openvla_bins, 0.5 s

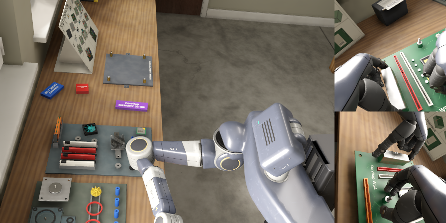R -67 551 1268, -11 74 66, -54 51 -67, 27, tips 15 26 124, 23 68 125, 6 68 125, -10 41 66, -21 39 60. L -108 616 1181, -12 54 83, 99 5 11, 70, tips 15 12 123, 15 -104 124, 6 -44 74, -10 -40 66, -21 -39 60. Base. Camera 1293, 11 -74 -66

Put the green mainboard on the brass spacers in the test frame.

128 128 128 128 128 128 28 128 132 128 128 125 128 128 123 128 128 128 128 128 128 128 128 128 128 128 128 128 126 128 111 130 129 143 129 128 128 126 128 128 126 128 128 125 128 128 128
